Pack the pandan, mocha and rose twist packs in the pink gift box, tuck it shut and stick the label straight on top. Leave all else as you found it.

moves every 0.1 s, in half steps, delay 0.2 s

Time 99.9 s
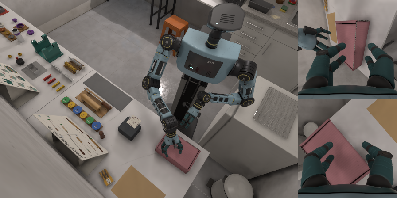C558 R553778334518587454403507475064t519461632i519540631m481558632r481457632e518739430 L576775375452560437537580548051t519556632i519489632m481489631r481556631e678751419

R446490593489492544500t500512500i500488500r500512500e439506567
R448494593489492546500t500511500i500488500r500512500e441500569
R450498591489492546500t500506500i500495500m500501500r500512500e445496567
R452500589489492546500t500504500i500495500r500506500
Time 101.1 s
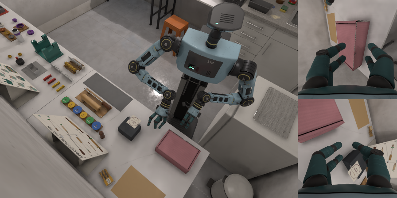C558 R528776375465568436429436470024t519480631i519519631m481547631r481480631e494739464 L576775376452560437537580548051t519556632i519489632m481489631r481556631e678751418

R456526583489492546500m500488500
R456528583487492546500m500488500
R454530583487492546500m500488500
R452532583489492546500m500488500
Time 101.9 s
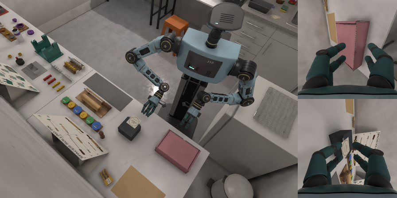C558 R512785401445535424474406476020t519481630i519518630m481524631r481482630e488731483 L576775376452560437537580548051t519556632i519489632m481489631r481556631e678751418

hold
hold
hold
hold
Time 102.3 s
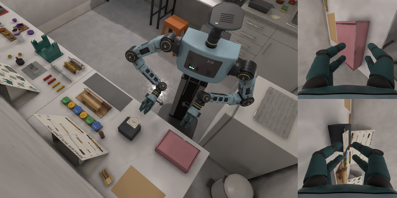C558 R508787407443526422484403479023t519480631i519519631m481520631r481481631e488730486 L576775376452560437537580548051t519556632i519489632m481489631r481556631e678751418

R488514490t500502499i500497499m500497499r500503499
R474526477t500506498i500491497m500490497r500510497
R467532467500500502500t500502499i500497499m500497499r500503499
R467530465t500505499i500492498m500492498r500508498
R471522467t500499501i500500501m500500501r500500501
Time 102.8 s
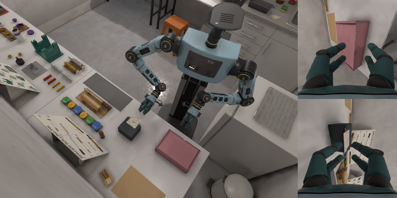C558 R506789406443526422485403479019t519482630i519517630m481517630r481483630e488731485 L576775376452560437537580548051t519556632i519489632m481489631r481556631e678751418

R475514469t500504499i500494498m500493498r500507498
R479506472t500497501i500506502m500506502r500494502
R481502474t500497501m500506502
R486500482
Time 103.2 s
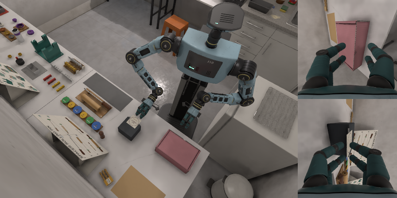C558 R501794400443525422485403479011t519485630i519512629m481512629r481488629e488732482 L576775376452560437537580548051t519556632i519489632m481489631r481556631e678751418

Ri500503501
hold
hold
hold
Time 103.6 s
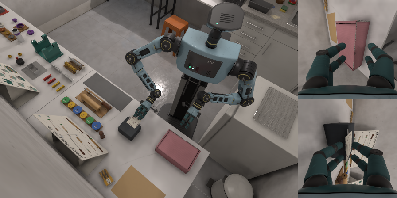C558 R498794396443526422485403479019t519482631i519518631m481517631r481482631e488732481 L576775376452560437537580548051t519556632i519489632m481489631r481556631e678751418

Rt500504500i500496500m500495500r500505500 Lt500489500i500494500m500494500r500489500
hold
Rt500504500i500496500m500494500r500505500 Lt500490499r500489499
Rt500504500i500496500m500494500r500505500 Lt500490499r500490499
Rt500504500i500496500m500495500r500505500 Lt500489500r500489500
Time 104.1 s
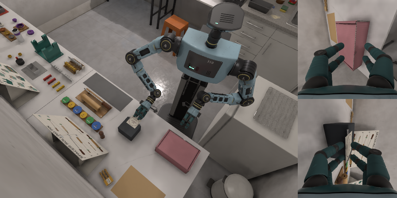C558 R498794396443526422485403479015t519485631i519516631m481515631r481485631e488732481 L576775376452560437537580548047t519548632i519485632m481485631r481549632e678751418

Rt500504500i500496500m500494500r500505500 Lt500488500r500488500
Rt500504500i500496500m500494500r500505500 Lt500488500r500488500
Rt500504500i500496500r500505500 Lt500488500r500488500
Rt500504500i500496500m500499499 Lt500488500r500488500
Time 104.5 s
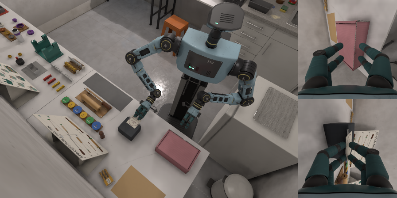C558 R498794396443526422485403479005t519490631i519511631m481508631r481491631e488732481 L576775376452560437537580548034t519533631i519483632m481483631r481535631e678751418

Rt500504500i500496500m500499499 Lt500489500r500488500
Rt500501499i500498499m500495498r500504498 Lt500495500r500495500
Rt500503498i500493497m500489496r500508496 Lt500497500r500495500
Rt500506496i500488494m500485493r500513493 Lt500498499i500504498m500504498r500497499
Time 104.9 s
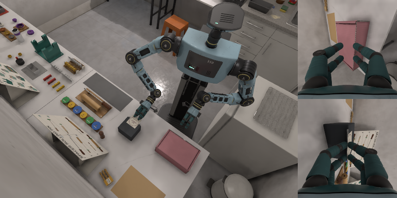C558 R498794396443526422485403479000t519494631i519508632m481508632r481493632e488732481 L576775376452560437537580548020t519519631i519483632m481483631r481521631e678751418

Rt500508496m500485493r500514493 Lt500499500i500500499m500500499r500497500
R500496500502500498500 L510504490506500506500r500498500
R500488500508500494500t500507497 L527514471516496516500
R500484498510500490500 L541518451525492525500
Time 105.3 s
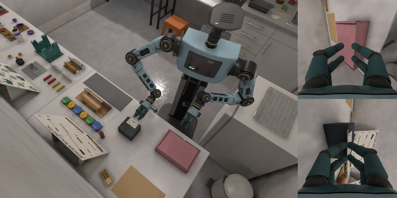C558 R498794396443526422485403479000t519494630i519507630m481506631r481494631e488732481 L576775376452560437537580548017t519517631i519484631m481484630r481518631e678751418

R500484498512500490500 L545518441531488529500
R500488498510500492500 L543512439535484529500
R500488498508500494500 L539506439537480525500
R500490500506500496500 L533500443538478521500
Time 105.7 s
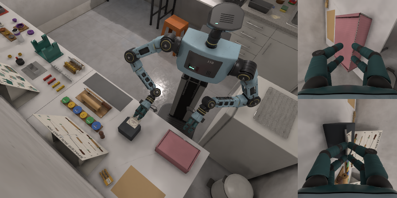C558 R498792396444533424481406473000t519495630i519507630m481506631r481494631e486729482 L581778368446562443524576560018t519517631i519483631m481483630r481517631e685747415

R500490498506500496500 L525494445540474515500
R500492498504500496500 L519492446540472513500
R500492498504500496500 L513488448538470509500e481506464
R500492498504500496500 L507486450538470505500
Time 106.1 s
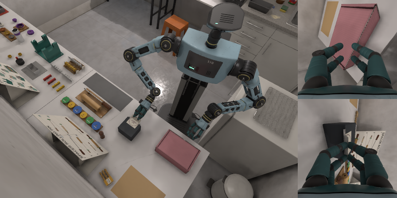C558 R498791395445538426478407469000t519494630i519507630m481506631r481494631e485728482 L586778358446568450507563578018t519517631i519483631m481483630r481517631e689743411

R498492496504500496500 L501486452536468503500
R498490496504500496500 L495486454536466501500
R498490496506498496500 L491486456534464501500
R494484492510500492500 L487486458534464499500
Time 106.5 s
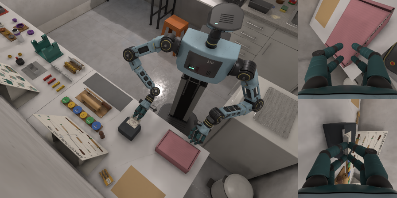C558 R497791395446541427475409467000t519494630i519507631m481506632r481494631e484726482 L587777350452576457490545589018t519517631i519483631m481483630r481517631e685745405

R488472486518500486500 L485488460532464497500
R486452482524500483500t500506497m500485492r500513494 L481488460532462497500
R486426482528500479500 L479490460530460495500
R506416478526500481500e472448487 L475492461528460495500
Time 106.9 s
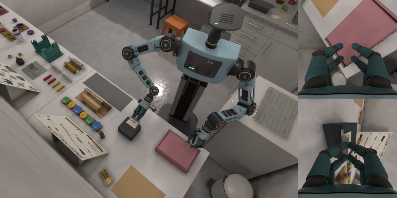C558 R496789393448550430471413460000t519494630i519507631m481506632r481493631e483724482 L585775343460584463472527592018t519517631i519483631m481483630r481517631e673749399

R539420475522498484500 L473492463526460495500
R571446463516498488500 L473494465526458495500
R597470448 L469498461524458493500
R613488438 L465500459524456493500
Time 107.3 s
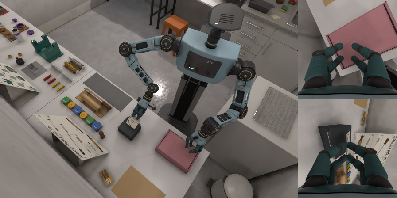C558 R498777389454564438462423448000t519494630i519506630m481505631r481493631e478716481 L581774336470591470452513587018t519517631i519483631m481483630r481517631e659750393

R621494435 L463502459522456492500
R625496435e568578389 L463502463522456492500
R627496435e578566388 L463502465520456492500
R629496435e586556390 L469502471516464494500
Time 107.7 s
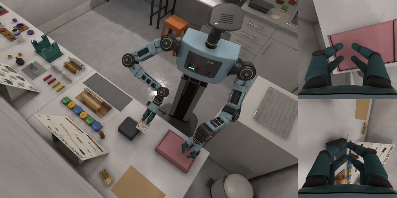C558 R515775379456567440461426446000t519494630i519506630m481505631r481493631e484727467 L575775330481596477432504573018t519517631i519483631m481483630r481517631e645748387

R629496435e596546394
R629496435e602536400
R627496435i500492496m500487493r500514493e606526406 L500498500500496500500
R627496435e610516412
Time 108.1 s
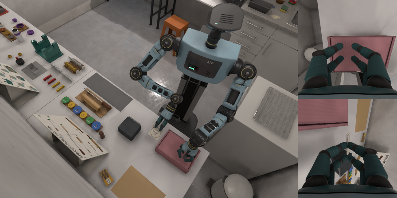C558 R536775368456567441461426446000t519494630i519506630m481505631r481493631e498737449 L571775325488598483420500560018t519517631i519483631m481483630r481517631e633743383

R625496435e614506420
R625496435e618498426
R625496435e621488433
R605496448
